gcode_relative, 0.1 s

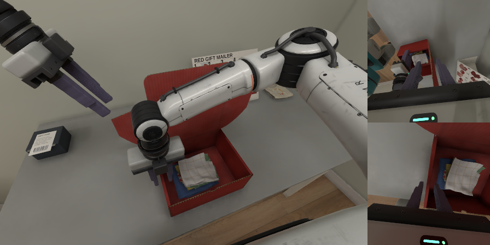R 355 -13 131, 0 0 -100, 6 -100 0, 33. L 491 92 347, -2 -42 -91, 100 -5 0, 45. Base. Head -16 46. Camera 148 -22 587, 67 -19 -72, -28 -96 0

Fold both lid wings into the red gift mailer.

T1 G91 G1 X0.2 Y-1.5 Z13.6 A0.0 B0.0 C0.0 S35.7
